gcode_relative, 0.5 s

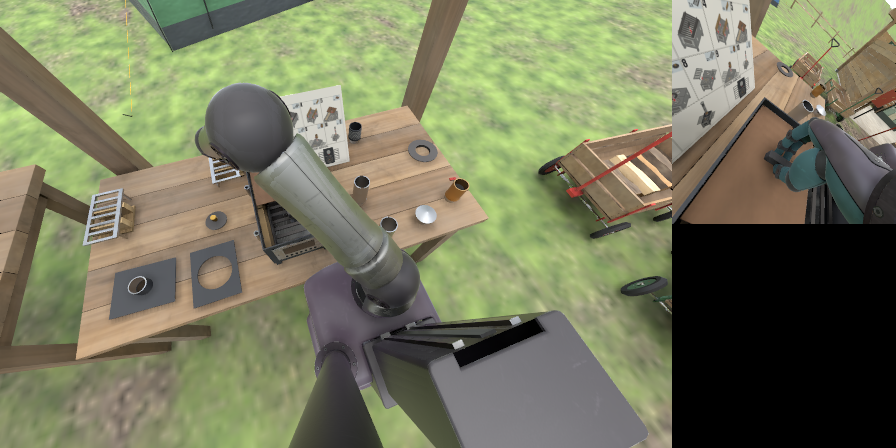R 508 166 191, -1 -3 -100, 0 -100 3, 7, tips 15 35 124, 24 57 125, 6 57 125, -10 43 56, -22 42 51. Base. Camera 1 135 801, 41 -14 -90, -32 -95 0

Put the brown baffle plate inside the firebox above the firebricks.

G91 G1 X-0.2 Y0.1 Z-5.0 A0.0 B0.0 C0.0 S16.6
M100 (thumb) -1.9 -21.9 5.8
M100 (index) 2.3 13.4 2.2
M100 (middle) 0.5 13.5 4.0
